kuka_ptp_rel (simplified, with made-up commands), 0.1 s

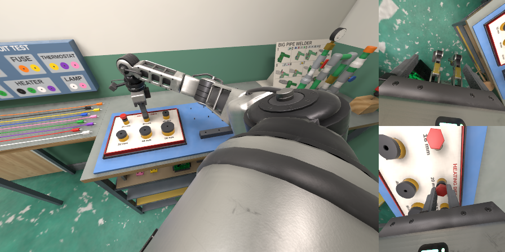R joints 60 41 -48 77 -117 104 148, 525 -304 840, 0 0 -100, 83 -56 0, 24. L joints 116 40 -86 111 116 -102 74, 360 136 1057, 0 0 -100, 0 -100 0, 110. Torso joints 340. Base. Head -53 46. Camera 88 -65 1214, 42 -56 -72, -80 -60 0

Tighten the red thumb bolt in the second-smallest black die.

R: PTP_REL {A1 0.02, A2 0.00, A3 -0.01, A4 -0.06, A5 0.04, A6 -0.02, A7 0.12}
R: GRIP(34.7)
